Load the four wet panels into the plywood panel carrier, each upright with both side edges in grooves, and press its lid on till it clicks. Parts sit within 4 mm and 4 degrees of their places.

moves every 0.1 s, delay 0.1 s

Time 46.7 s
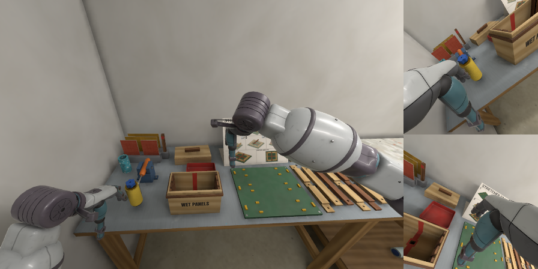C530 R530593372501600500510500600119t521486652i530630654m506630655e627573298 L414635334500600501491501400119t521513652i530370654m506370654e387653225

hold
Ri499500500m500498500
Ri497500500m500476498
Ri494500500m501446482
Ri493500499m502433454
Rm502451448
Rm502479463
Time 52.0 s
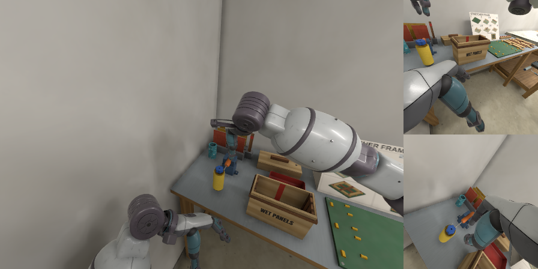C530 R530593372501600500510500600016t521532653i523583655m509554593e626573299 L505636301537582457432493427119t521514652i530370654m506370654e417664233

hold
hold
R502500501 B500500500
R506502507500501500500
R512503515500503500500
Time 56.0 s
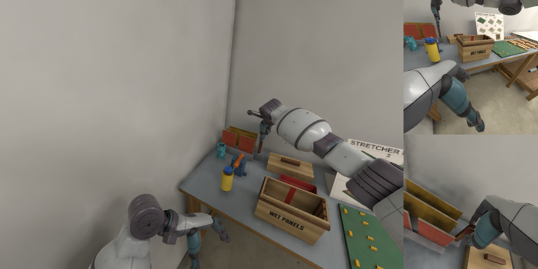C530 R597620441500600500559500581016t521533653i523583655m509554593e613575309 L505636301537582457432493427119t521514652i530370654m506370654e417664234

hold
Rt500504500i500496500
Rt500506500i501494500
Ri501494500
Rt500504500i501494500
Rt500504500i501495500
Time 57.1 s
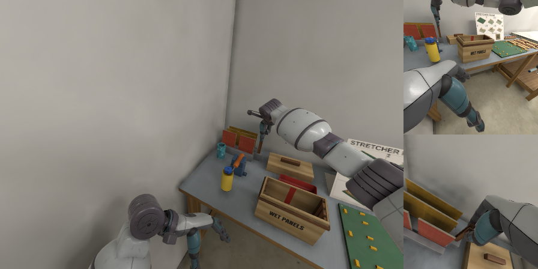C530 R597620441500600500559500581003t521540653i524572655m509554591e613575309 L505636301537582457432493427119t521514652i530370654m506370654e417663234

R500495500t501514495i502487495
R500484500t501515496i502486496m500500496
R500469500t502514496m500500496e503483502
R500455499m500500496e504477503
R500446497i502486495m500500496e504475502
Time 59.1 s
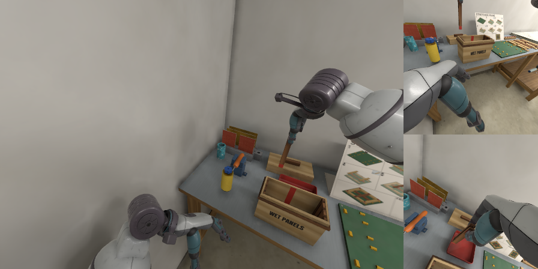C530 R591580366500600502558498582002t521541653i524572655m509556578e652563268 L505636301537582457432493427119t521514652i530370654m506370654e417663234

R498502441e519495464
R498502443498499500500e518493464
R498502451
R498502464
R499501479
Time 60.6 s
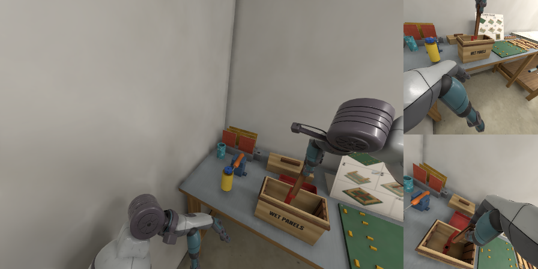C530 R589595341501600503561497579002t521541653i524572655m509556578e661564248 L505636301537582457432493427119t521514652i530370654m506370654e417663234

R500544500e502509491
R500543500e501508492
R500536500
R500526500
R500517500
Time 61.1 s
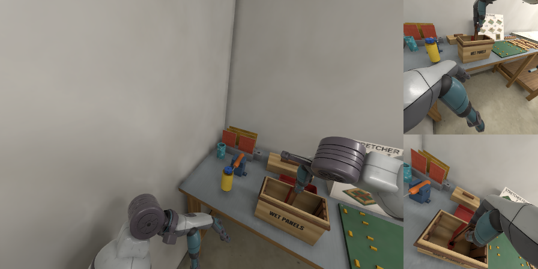C530 R589613341501600503561497579002t521541653i524572655m509556578e661569244 L505636301537582457432493427119t521514652i530370654m506370654e417663234

R500507500
hold
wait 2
R500500500
R500502500500500499500
R500504499499500499500
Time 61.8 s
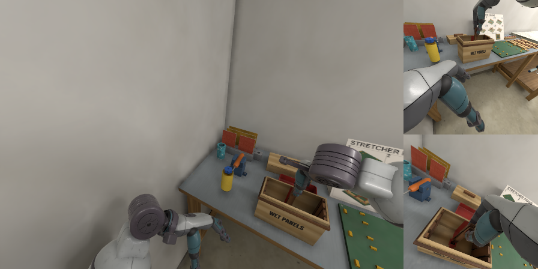C530 R589614341501600503561497579002t521541653i524572655m509556578e661569244 L505636301537582457432493427119t521514652i530370654m506370654e417663234

R500506499
R500506500
R500506500
R500505500
R500505500
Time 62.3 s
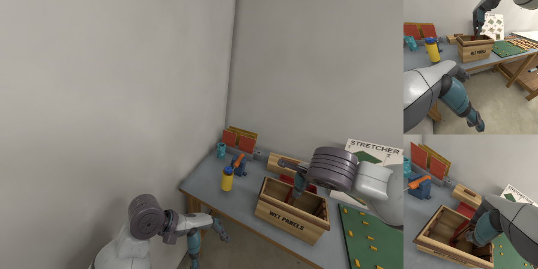C530 R589618341501600502561497579002t521541653i524572655m509556578e661570244 L505636301537582457432493427119t521514652i530370654m506370654e417663234

R500505500
R500506500t504514496i502487496
R500506500
R500505500
R500505500
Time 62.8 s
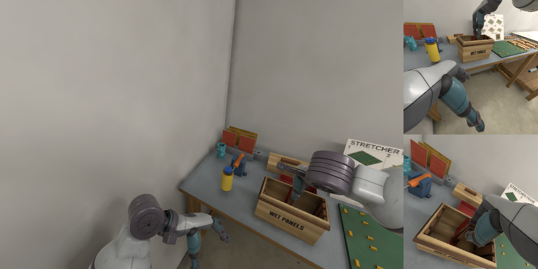C530 R589620341501600502561497579002t522541653i524572655m509556578e661571244 L505636301537582457432493427119t521514652i530370654m506370654e417663234

R500505500
R500506500
hold
R500500500
hold
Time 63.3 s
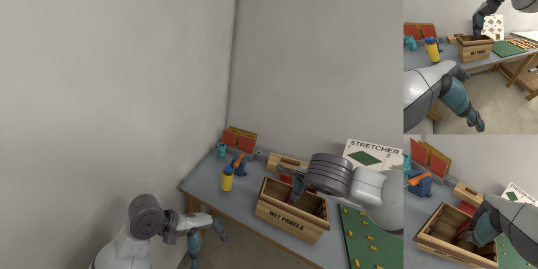C530 R589621341501600502561497579002t522541653i524572655m509556578e661572244 L505636301537582457432493427119t521514652i530370654m506370654e417663234

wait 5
Rt501506498i501494498
Rt500499500i500501500
hold
Ri500501500
Rt501499500
Ri500501500
Rt500495500i499506500m500500502
Rt500494500i499508500m500499506
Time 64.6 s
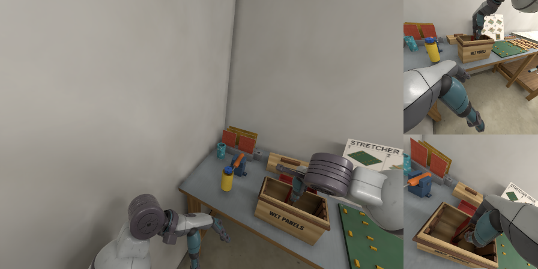C530 R589621341501600502561497579007t522538653i524575655m509556578e661572244 L505636301537582457432493427119t521514652i530370654m506370654e417663234

Rt499496500i499505500m500499505
Rt500499500m500499508
R500496500t500502500m500501505
R500490500m500502505
R500481499m500500503
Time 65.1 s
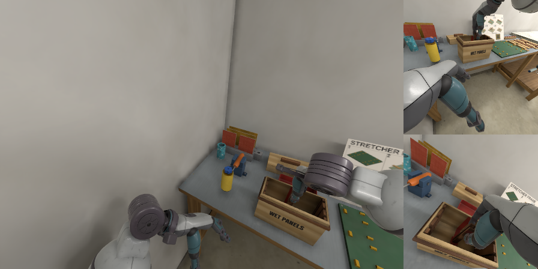C530 R589620341501600502561497579013t522535653i523581655m509555587e661571244 L505636301537582457432493427119t521514652i530370654m506370654e417663234

R500475499m500500503
R500475500
R500481500m500500502
R500488500
hold
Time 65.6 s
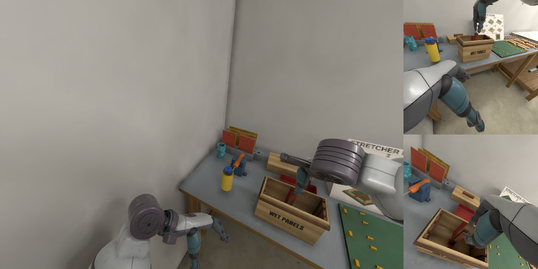C530 R589609340501600502561497579012t522536653i523581655m509555592e661569245 L505636301537582457432493427119t521514652i530370654m506370654e417663234

Rm500499501
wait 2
Rt500498501i500503501m500500502
Rt499487503i500516503m499501515
Rt499469502i501529502m497519543
Rt500462500i504535500m496556557
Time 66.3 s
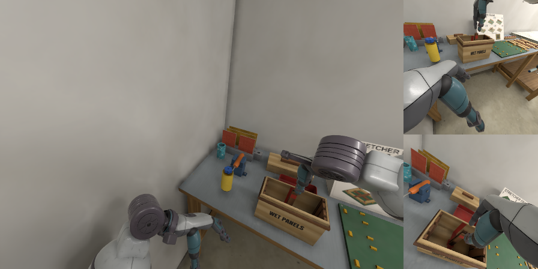C530 R589609340501600502561497579024t521528655i523591658m508554602e661569245 L505636301537582457432493427119t521514652i530370654m506370654e417664234

Rt501464496i506533495m498571543
Ri506521496m500556518
Rt500489497m501527501
Rm500509499
hold
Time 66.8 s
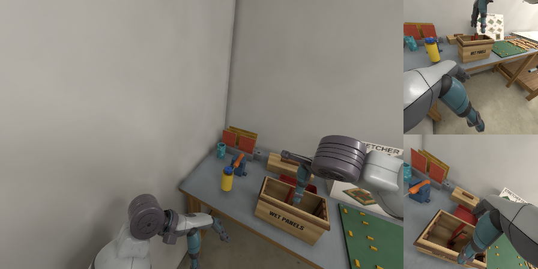C530 R589609340501600502561497579119t521487652i530630654m506629654e661569245 L505636301537582457432493427119t521514652i530370654m506370654e417663234

hold
R499500510t500507501i500498500m500497500
R498501522t500511501i500495501m500493500
R496501537t500513501i500492501m500490500e488508528
R495502547t500512500i500491500m500489500
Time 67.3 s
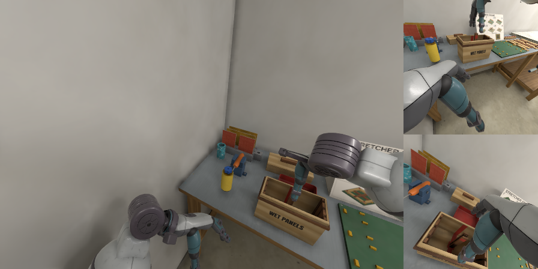C530 R589609349501600502561498579107t521497653i530624655m506623654e658571252 L505636301537583457432493427119t521514652i530370654m506370654e417664234

R495501554501499499500t500511500i500490500m500489500
R494502555t500511500i500490500m500489500
R494501555t500511500i500490500m500489500e478508537
R495502555t500511500i500489500m500489500e477505536
R495501556t500511500i500489500m500489500e476504535
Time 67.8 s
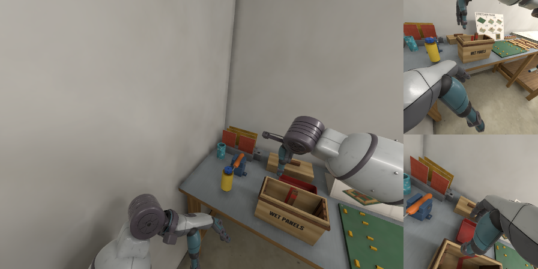C530 R587610377502600502560498580072t521514653i530607655m506606654e648576271 L505636301537583457432493427119t521514652i530370654m506370654e417663234

R494502556t500510500i500489500m500489500e475505535
R494501557502499499500t500509500i500489500m500489500e474503534
R494502556t500508500i500489500m500489500e472502533
R495500556t500508500i500489500m500489500e471500532
R495502556502500500500t500508500i500489500m500489500e469499532
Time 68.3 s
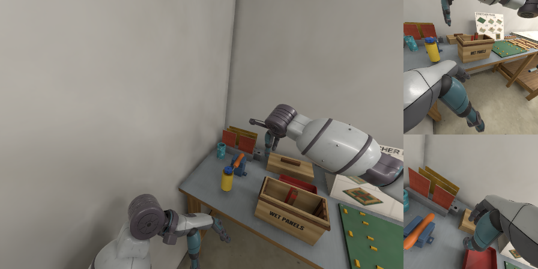C530 R585611403502600502560497580044t521526653i530592655m506590654e633577290 L505636301537583457432493427119t521514652i530370654m506370654e417663234

R494502556t500509500i500489500m500489500e467498532
R494501556t500509500m500495500e465496532
R495502556502500499500t500503500i500495500m500495500e462494532
R495502557t500502500i500496500e459492531
R494500557503499499500t500499500i500499500m500499500e455489531
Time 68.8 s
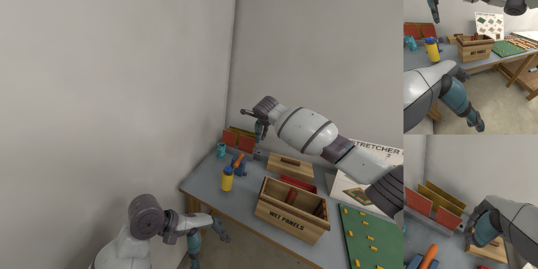C530 R583612435503600502560497580021t521537653i530578655m506577654e614573308 L505636300537583457432493427119t521514652i530370654m506370654e417663234

R494501556t500505499i500496499m500499500e451488531
R495502554t500502500i500499500e446485530
R495502550t500502500i500498500
R496501539t501506499i500495499m500497499
R497501527t500499500i501500500m501500500
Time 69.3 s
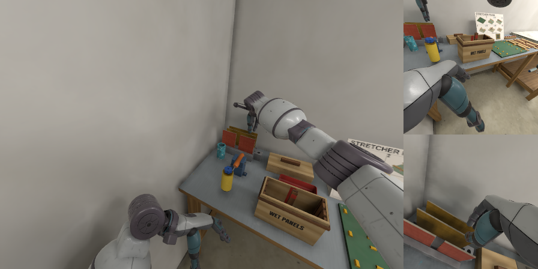C530 R581612459502600503559496581016t521539653i530576655m506576654e586565324 L505636301537583457431493427119t521514652i530370654m506370654e417663234

R500500514t500499500i500502500m500501500
R501499505m500501501
hold
hold
hold
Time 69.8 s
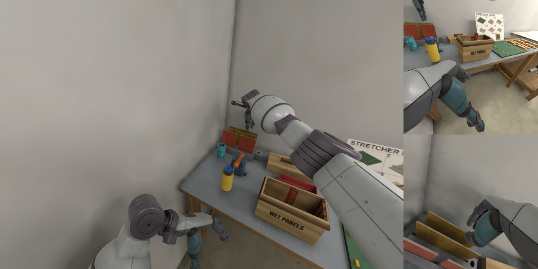C530 R581613465503600504559495581017t522539653i530576654m506576655e580563326 L505636301537582457432493427119t521514652i530370654m506370654e417664234

hold
R499500500
R499500500
hold
hold
R500507501
